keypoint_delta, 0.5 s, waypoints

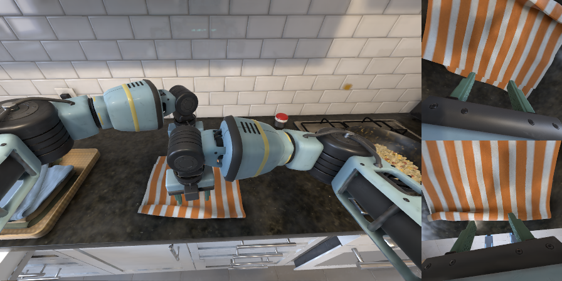R -50 421 222, -1 100 4, 99 0 15, 66. L -80 417 395, 0 100 -5, -99 0 -12, 66. Base. Head 0 42. Camera 1411, 0 67 74, 100 0 0

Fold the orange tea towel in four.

R482515505500500508502499487 L513519507499499511500499493
